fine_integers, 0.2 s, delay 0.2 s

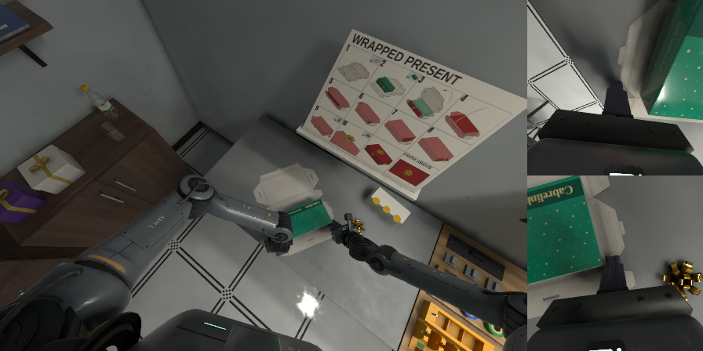R 406 -278 18, 49 19 -85, 48 -87 8, 0. L 255 -34 12, 0 -1 -100, 52 -85 1, 0. Base. Camera 216 13 891, 37 9 -92, 24 -97 0
40562,-27816,1850,-28601,-7704,-8394,0,25487,-3366,1206,30175,8528,29,0,0,0,0

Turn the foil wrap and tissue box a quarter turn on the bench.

34855,-25875,1427,-30444,-4627,-5604,43,26176,1421,1103,31042,4761,14,0,-9,-10,-1
